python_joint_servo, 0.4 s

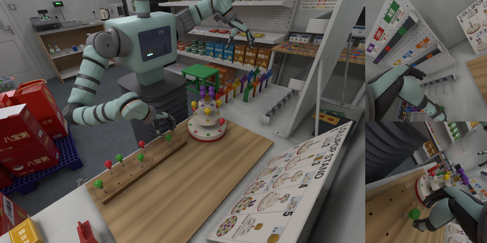R joints 14 47 -10 116 111 -96 -35, 381 -223 120, 21 7 -98, -7 100 5, 40, tips 13 13 105, 18 65 105, 3 66 105. L joints 111 74 -84 130 117 -115 147, 419 201 358, 0 0 -100, -87 -50 0, 81, tips 13 10 103, 18 -89 104, 3 -90 105. Torso joints 295. Base. Camera 838 -525 577, -60 52 -61, 69 72 -7
right.servo_j([0.249, 0.827, -0.172, 2.031, 1.934, -1.667, -0.613])
right.gripper.move(0.040)
right.move_thumb(0.013, 0.013, 0.105)
right.move_index(0.018, 0.065, 0.105)
right.move_middle(0.003, 0.066, 0.105)
left.servo_j([1.936, 1.285, -1.465, 2.271, 2.047, -2.010, 2.557])
left.gripper.move(0.081)
left.move_thumb(0.013, 0.010, 0.103)
left.move_index(0.018, -0.089, 0.104)
left.move_middle(0.003, -0.090, 0.105)
torso.move(0.295)
base.move(0.000, 0.000, 0.000)

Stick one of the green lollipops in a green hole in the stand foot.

right.servo_j([0.248, 0.829, -0.175, 2.029, 1.935, -1.668, -0.612])
left.servo_j([1.937, 1.285, -1.465, 2.273, 2.048, -2.011, 2.559])
